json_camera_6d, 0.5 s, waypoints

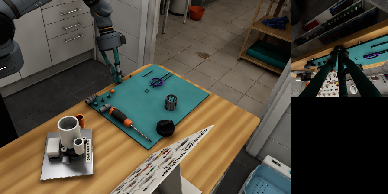R -119 -78 1072, 22 94 26, 44 -33 83, 11. Base. Camera 672, 8 -75 -65
{"arm": {"position": [-0.119, -0.078, 1.072], "rotation": [-0.869, 0.066, 0.490, 0.445, -0.329, 0.833], "gripper": 0.011}, "base": [0.000, 0.000, 0.000]}

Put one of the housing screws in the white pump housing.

{"arm": {"position": [-0.117, -0.097, 1.049], "rotation": [-0.883, 0.065, 0.465, 0.418, -0.342, 0.842], "gripper": 0.007}, "base": [0.000, 0.000, 0.000]}
